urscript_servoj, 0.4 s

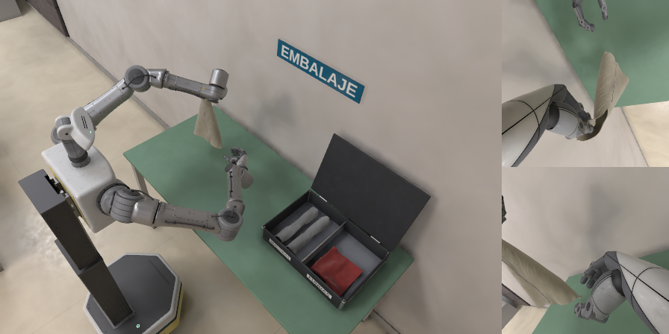R joints 52 54 -62 95 119 -9 30, 715 -91 220, -8 95 -31, 100 8 0, 38, tips 14 24 134, 25 78 135, 7 78 135, -12 78 131. L joints 118 21 -108 60 94 -91 -18, 765 109 491, 7 93 -36, -51 34 79, 0, tips 18 -46 135, 24 -56 136, 7 -53 136, -11 -51 132. Torso joints 793. Base. Camera -143 -1110 1603, 47 47 -75, 72 -69 2
servoj([0.9163, 0.9414, -1.0839, 1.6555, 2.0802, -0.1650, 0.5305]) # right
rq_move(162) # right
set_thumb([0.014, 0.024, 0.134]) # right
set_index([0.025, 0.078, 0.135]) # right
set_middle([0.007, 0.078, 0.135]) # right
set_ring([-0.012, 0.078, 0.131]) # right
servoj([2.0567, 0.3642, -1.8921, 1.0487, 1.6439, -1.5876, -0.3179]) # left
rq_move(255) # left
set_thumb([0.018, -0.046, 0.135]) # left
set_index([0.024, -0.056, 0.136]) # left
set_middle([0.007, -0.053, 0.136]) # left
set_ring([-0.011, -0.051, 0.132]) # left
set_torso([0.793])
set_base([0.000, 0.000, 0.0000])

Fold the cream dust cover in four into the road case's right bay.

servoj([0.9157, 0.9410, -1.0829, 1.6555, 2.0801, -0.1654, 0.5299]) # right
set_ring([-0.012, 0.079, 0.131]) # right
servoj([1.9896, 0.1908, -1.9108, 0.7179, 1.6559, -1.7487, -0.6493]) # left
rq_move(254) # left
set_thumb([0.021, -0.077, 0.120]) # left
set_index([0.021, -0.038, 0.128]) # left
set_middle([0.006, -0.042, 0.130]) # left
set_ring([-0.011, -0.052, 0.132]) # left
set_base([0.000, 0.000, -0.0003])
